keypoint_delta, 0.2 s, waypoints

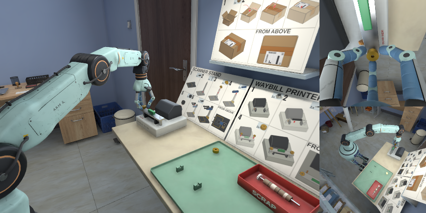R -105 382 964, 0 100 0, -100 0 5, 31, tips 0 -23 146, 20 11 146, -21 12 146. Base. Camera 488, -2 37 93, 100 5 0

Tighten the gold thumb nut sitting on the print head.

R500500500491500521508500478t500502500i498499500m502499500
